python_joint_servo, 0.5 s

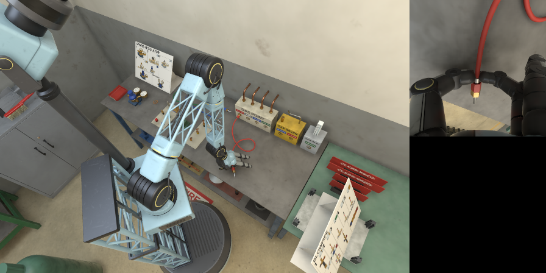R joints -38 58 -7 137 14 -28 33, 458 176 24, 29 -5 -95, 94 -18 30, 4, tips 0 -16 157, 30 101 175, 0 11 159, -30 98 175. Torso joints 675. Base. Camera 278 -404 1344, 6 55 -84, 94 -32 -15
arm.servo_j([-0.663, 1.013, -0.119, 2.392, 0.240, -0.487, 0.575])
arm.gripper.move(0.004)
arm.move_thumb(0.000, -0.016, 0.157)
arm.move_index(0.030, 0.101, 0.175)
arm.move_middle(0.000, 0.011, 0.159)
arm.move_ring(-0.030, 0.098, 0.175)
torso.move(0.675)
base.move(0.000, 0.000, 0.000)

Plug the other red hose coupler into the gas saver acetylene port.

arm.servo_j([-0.520, 1.016, -0.171, 2.357, -0.133, -0.530, 0.394])
arm.gripper.move(0.000)
arm.move_thumb(0.000, 0.004, 0.144)
arm.move_index(0.030, 0.107, 0.170)
arm.move_middle(0.000, -0.020, 0.136)
